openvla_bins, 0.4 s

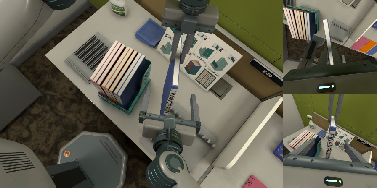R 92 3 604, 15 -62 77, 98 18 -5, 128. L 111 -111 591, -5 57 82, 98 17 -5, 18. Camera 1139, 0 -27 -96

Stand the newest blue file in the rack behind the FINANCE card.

125 159 97 125 127 130 255 127 127 128 129 128 129 0
